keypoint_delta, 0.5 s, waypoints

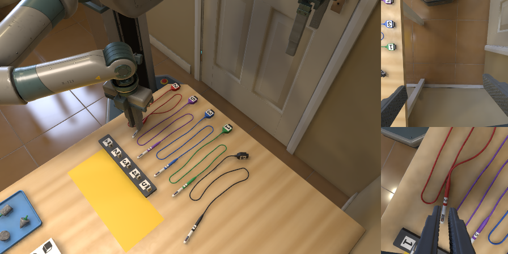R -176 742 535, -1 100 0, 90 1 -43, 14. L 292 497 638, 0 100 0, 62 0 78, 128. Camera 1604, -1 82 58, 100 1 0

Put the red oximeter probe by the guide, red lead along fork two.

R499527499501499499501499499 L500500500500500500500499500
